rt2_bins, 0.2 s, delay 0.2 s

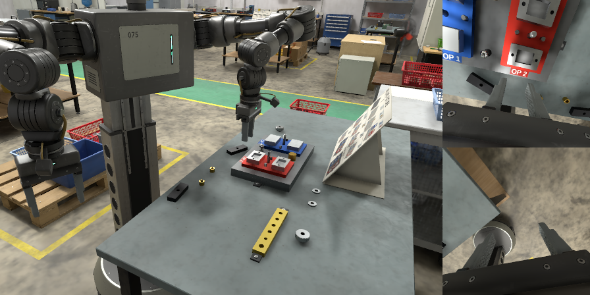R 459 -430 1002, 1 0 -100, -5 -100 0, 80. L 400 210 972, 0 0 -100, 37 -93 0, 36. Base. Camera 1114 -541 1422, -68 59 -44, 65 76 3

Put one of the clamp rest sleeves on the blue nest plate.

0 128 128 128 128 128 128 69 117 94 123 128 128 128 172 128 128 128
